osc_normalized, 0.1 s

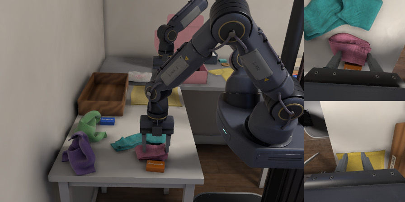R 399 -212 910, 0 0 -100, 100 -1 0, 36. L 444 157 809, 0 0 -100, -100 1 0, 68. Base. Camera 489 971 1371, -3 -91 -42, -100 2 3

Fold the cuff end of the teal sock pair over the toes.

[0.000, 0.000, 0.000, 0.000, 0.000, 0.000, 0.34, 0.004, -0.001, 0.021, 0.000, 0.000, 0.000, -0.24, 0.000, 0.000, 0.000]
